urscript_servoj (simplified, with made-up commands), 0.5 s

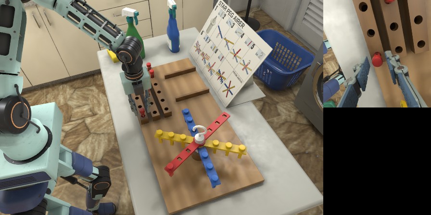R joints -74 47 -66 123 58 52 55, 398 144 93, 0 0 -100, 99 12 0, 36. Torso joints 397. Base. Camera 419 -509 843, 6 65 -76, 98 -18 -8
servoj([-1.2949, 0.8224, -1.1515, 2.1507, 1.0200, 0.9016, 0.9595])
rq_move(189)
set_torso([0.397])
set_base([0.000, 0.000, 0.0000])

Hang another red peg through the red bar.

servoj([-1.2931, 0.8209, -1.1509, 2.1520, 1.0213, 0.9002, 0.9575])
rq_move(253)
